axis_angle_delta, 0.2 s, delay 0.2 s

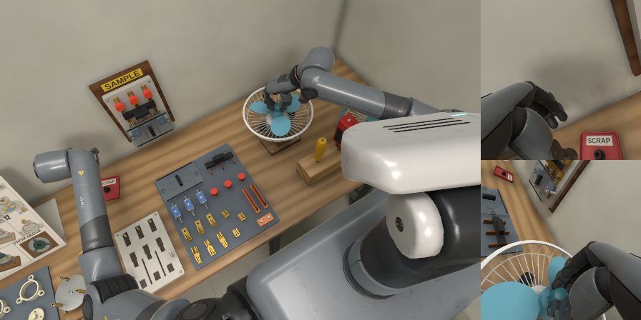R 574 -221 170, 0 0 -100, 82 57 0, 16, tips 17 28 123, 25 59 124, 6 61 124, -14 43 56. L 711 402 149, 1 0 -100, -98 -20 -1, 40, tips 17 -19 123, 26 -75 125, 6 -75 125, -13 -40 67. Base. Camera 58 140 928, 47 -18 -87, -50 -86 -9

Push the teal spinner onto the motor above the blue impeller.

right position: -0.1 -0.2 1.7; rotation: -0.61 0.78 -0.13 0.3; gripper: 2.0; thumb: 0.0 -0.3 0.0; index: 0.0 0.3 0.0; middle: 0.0 0.3 0.0; ring: 0.0 0.0 0.0
left position: -0.1 0.0 0.0; gripper: 3.9; thumb: 0.0 0.0 0.0; index: 0.0 0.0 -0.1; middle: 0.0 0.0 -0.1; ring: 0.0 0.0 0.1
base: 0.0 0.0 0.0
